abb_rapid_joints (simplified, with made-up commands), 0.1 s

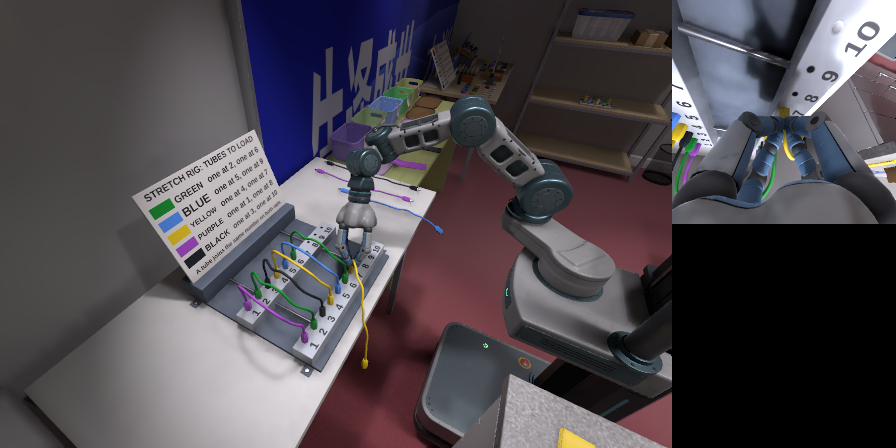R joints 38 -55 47 76 -48 47 -99, 563 208 888, -17 48 -86, -88 33 35, 5, tips 0 -10 158, 10 0 158, 0 14 159, -12 0 159. Torso joints 560. Base. Camera 326 731 1515, 37 -66 -66, -87 -49 1
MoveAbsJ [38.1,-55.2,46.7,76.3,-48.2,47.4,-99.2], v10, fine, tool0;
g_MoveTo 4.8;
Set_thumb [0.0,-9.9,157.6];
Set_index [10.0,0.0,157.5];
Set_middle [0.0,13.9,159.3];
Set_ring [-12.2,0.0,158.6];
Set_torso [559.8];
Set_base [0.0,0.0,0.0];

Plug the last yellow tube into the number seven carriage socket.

MoveAbsJ [38.0,-55.4,47.5,76.4,-47.1,47.3,-99.6], v60, fine, tool0;
g_MoveTo 0.0;
Set_thumb [0.0,-4.4,155.1];
Set_index [1.5,0.0,153.2];
Set_middle [0.0,1.5,153.2];
Set_ring [-1.1,0.0,153.5];
Set_torso [558.9];
Set_base [0.1,0.0,0.0];
